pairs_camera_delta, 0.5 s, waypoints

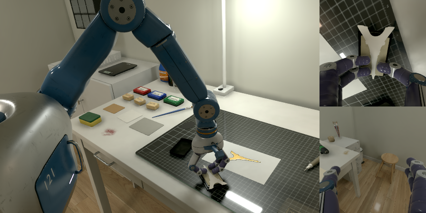R 221 335 147, 93 29 -22, -33 37 -87, 126, tips 0 -75 146, 12 74 147, -12 74 147. L 154 204 797, 13 88 45, -96 23 -17, 10, tips 0 16 129, 12 -12 131, -12 -10 131. Camera 579, -12 -89 -45

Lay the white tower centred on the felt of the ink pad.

R: position x=+0 y=+0 z=+0 rotation rx=+0.0 ry=-0.1 rz=-0.1 | L: position x=+0 y=+0 z=+0 grip=+11 thumb thumb_x=+0 thumb_y=+5 thumb_z=+0 index index_x=+0 index_y=-6 index_z=+0 middle middle_x=+0 middle_y=-8 middle_z=+0
